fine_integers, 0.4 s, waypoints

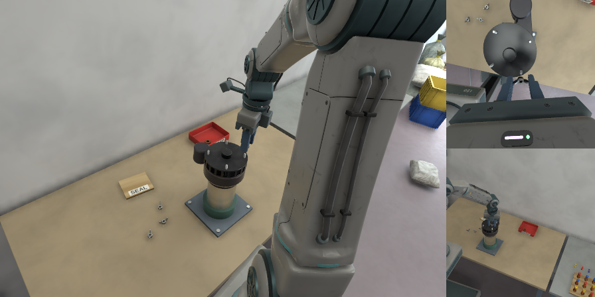R 347 -281 1078, 0 1 -100, 25 -97 -1, 31. Base. Camera 65 210 1529, 45 -61 -65, -75 -66 10
34672,-28106,107808,-31099,-4008,55,3073,0,0,0

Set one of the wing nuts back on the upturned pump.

34733,-28207,105687,-31066,-4138,-16,125,5,-3,-1
